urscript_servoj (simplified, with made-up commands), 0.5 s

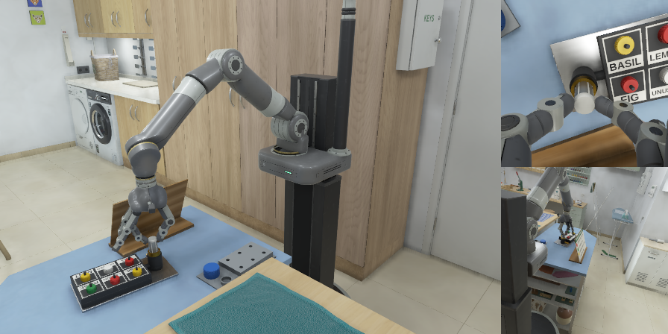R joints 5 44 6 85 -22 59 12, 690 -8 123, 1 0 -100, 91 -42 1, 22, tips 0 -24 175, 30 108 170, 0 22 178, -30 95 176. Torso joints 780. Base. Camera 1181 979 737, -64 -69 -34, -73 68 -1
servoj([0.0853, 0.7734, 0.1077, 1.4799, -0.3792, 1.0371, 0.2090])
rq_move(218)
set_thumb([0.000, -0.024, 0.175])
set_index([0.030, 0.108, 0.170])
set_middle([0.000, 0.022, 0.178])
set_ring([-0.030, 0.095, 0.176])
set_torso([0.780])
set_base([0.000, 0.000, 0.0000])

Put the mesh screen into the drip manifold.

servoj([0.1007, 0.8136, 0.1299, 1.4907, -0.3913, 0.9793, 0.2475])
rq_move(243)
set_thumb([0.000, -0.016, 0.173])
set_middle([0.000, 0.009, 0.174])
set_base([0.000, 0.000, -0.0001])
